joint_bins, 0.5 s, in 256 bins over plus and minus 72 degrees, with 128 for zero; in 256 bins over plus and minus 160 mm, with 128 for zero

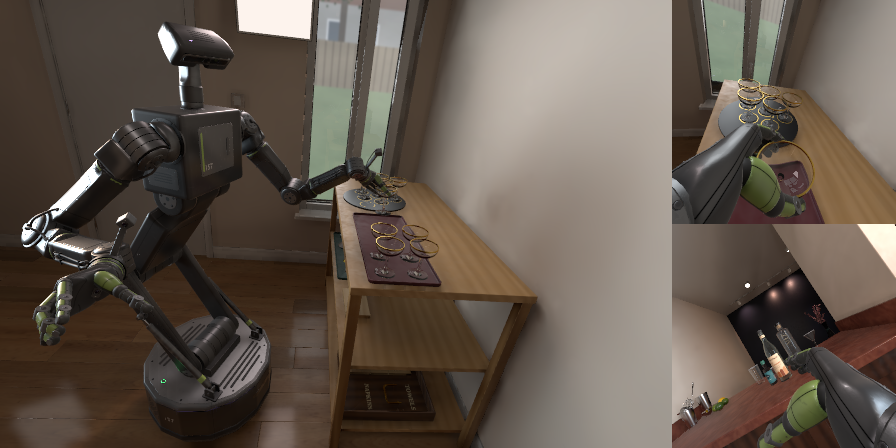R joints -41 25 38 129 131 41 -29, 315 -574 1031, 95 -30 -12, -23 -89 40, 96, tips 15 -12 123, 21 106 124, 4 106 125, -13 107 122, -28 104 102. L joints 33 17 -5 92 -35 -94 117, 585 446 978, 72 29 -63, 38 -93 1, 79, tips 15 -2 124, 21 -99 125, 3 -93 125, -12 -90 121, -27 -88 109. Torso joints 427. Base. Camera 729 -840 1386, -24 88 -42, 95 30 9

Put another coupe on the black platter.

128 128 128 128 128 128 128 255 128 128 128 128 128 128 128 128 128 128 128 128 128 128 128 136 127 131 112 111 112 144 171 128 128 128 128 128 128 128 128 128 128 128 128 128 128 128 128 128 128 128
